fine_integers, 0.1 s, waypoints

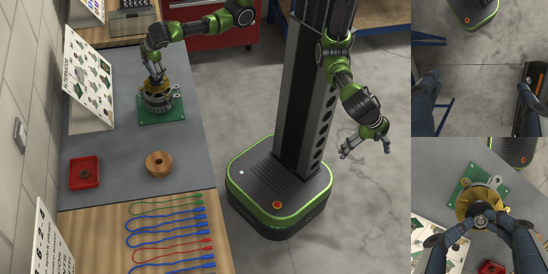R 466 -349 194, 0 5 -100, -15 99 5, 16, tips 0 -17 144, 12 16 146, -12 17 146. L 199 481 256, 0 0 -100, -81 59 0, 126, tips 0 75 145, 12 -74 147, -12 -74 147. Base. Camera 1175 893 1439, -40 -52 -76, -77 63 -3
46647,-34935,19360,-2427,31290,768,1650,0,-1686,14440,1151,1612,14571,-1152,1736,14607,19854,48053,25587,-14237,27999,-22,12610,0,7518,14543,1151,-7408,14653,-1151,-7408,14653,0,0,0

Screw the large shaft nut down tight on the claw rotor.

46564,-34898,19394,8824,30026,645,132,0,-974,14134,1152,1103,14369,-1151,1133,14403,19879,48079,25569,-14280,27995,-93,12610,0,7519,14542,1152,-7410,14652,-1151,-7410,14652,-5,-8,12
